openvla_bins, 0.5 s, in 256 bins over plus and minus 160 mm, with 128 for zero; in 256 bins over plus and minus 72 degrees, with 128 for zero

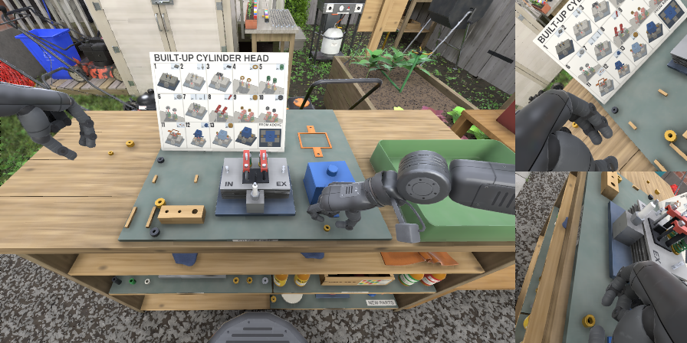R 173 126 510, 1 68 73, -94 -25 24, 13, tips 17 27 107, 18 67 108, 6 43 75, -10 40 67, -22 39 59. L -333 -47 390, 0 68 73, -26 71 -66, 20, tips 15 -29 125, 24 -64 125, 6 -65 125, -10 -40 66, -21 -39 60. Base. Head 0 45. Camera 496, 0 -68 -73

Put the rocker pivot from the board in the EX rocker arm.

128 142 143 128 128 128 35 128 128 128 128 128 128 128 128 128 128 128 128 128 128 128 128 128 128 128 128 128 55 128 128 128 128 128 128 128 128 128 128 128 128 128 128 128 128 128 128 128 128
